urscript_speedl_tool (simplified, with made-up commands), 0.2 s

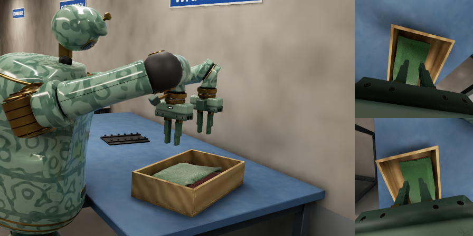R 3 301 1151, -1 100 0, -84 0 54, 24. L 116 304 1336, 1 100 0, 84 -1 -55, 26. Base. Camera 496, 1 20 98, 100 -6 0

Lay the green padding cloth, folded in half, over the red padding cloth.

right: speedl(in_tool([0.136, -0.022, -0.039, 0.00, 0.01, -0.22]), a=5)
right: rq_move(107)
left: speedl(in_tool([-0.012, -0.143, -0.035, 0.00, 0.00, -0.22]), a=5)
left: rq_move(102)
set_base([0.000, 0.000, 0.00])
